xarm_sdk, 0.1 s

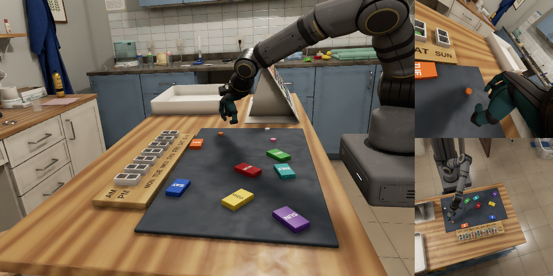R 514 -75 50, 0 1 -100, 54 -84 -1, 19, tips 14 17 91, 14 62 92, 5 37 62. Base. Camera 417 822 332, 17 -92 -34, -99 -16 -6
arm.set_servo_cartesian([514.4, -75.3, 49.7, -179.6, -0.4, 32.6])
arm.set_gripper_position(204)
arm.move_thumb(13.5, 17.4, 90.8)
arm.move_index(13.9, 61.9, 91.7)
arm.move_middle(5.4, 36.8, 61.9)
base.move(0.0, 0.0, 0.0)

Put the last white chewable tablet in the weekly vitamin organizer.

arm.set_servo_cartesian([458.7, -105.6, 50.6, -180.0, 0.0, 13.1])
arm.set_gripper_position(201)
arm.move_thumb(13.4, 17.2, 90.8)
arm.move_index(13.9, 62.0, 91.7)
arm.move_middle(5.4, 36.9, 62.0)
base.move(0.0, -0.2, 0.0)
